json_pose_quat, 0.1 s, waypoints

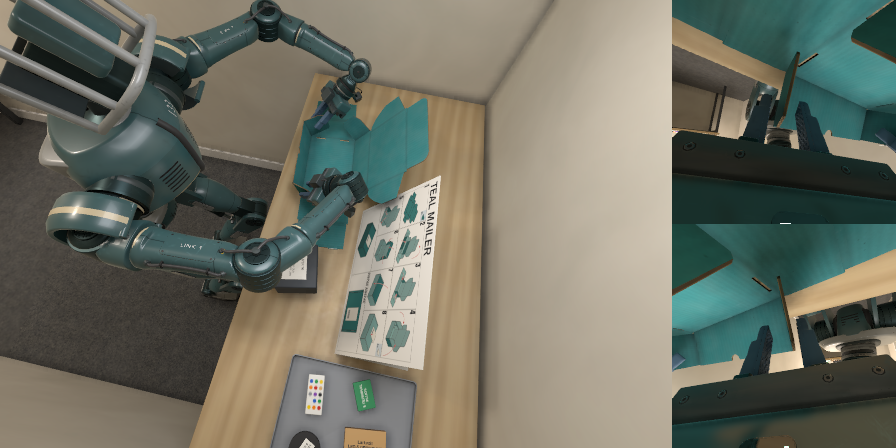R 415 31 844, -60 33 -73, -41 -91 -8, 30. L 424 292 844, -60 -33 -73, 39 -92 9, 30. Base. Camera 490 -429 1655, 2 40 -92, 100 5 4
{"right": {"position": [0.415, 0.031, 0.844], "rotation": [0.113, -0.912, 0.181, 0.351], "gripper": 0.030}, "left": {"position": [0.424, 0.292, 0.844], "rotation": [0.114, 0.914, 0.171, -0.350], "gripper": 0.030}, "base": [0.000, 0.000, 0.000]}

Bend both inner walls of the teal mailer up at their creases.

{"right": {"position": [0.426, 0.022, 0.864], "rotation": [0.111, -0.912, 0.181, 0.352]}, "left": {"position": [0.434, 0.302, 0.854]}}
